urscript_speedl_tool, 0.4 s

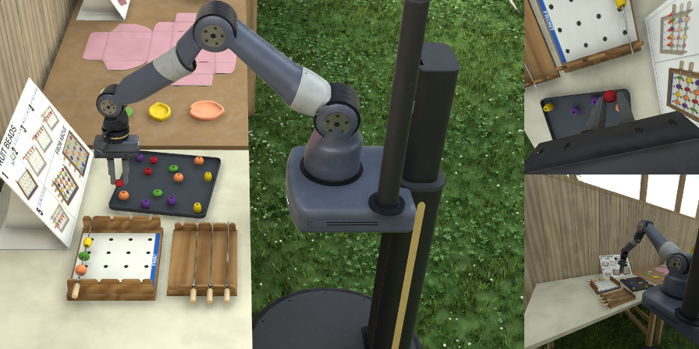R -347 1256 1643, 0 99 -13, -100 0 -4, 21. Base. Camera 1376, 1 60 80, 100 -2 0

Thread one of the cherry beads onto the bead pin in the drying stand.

speedl(in_tool([0.046, 0.139, 0.051, 0.00, 0.72, 0.01]), a=5)
rq_move(255)
set_base([0.000, 0.000, 0.000])
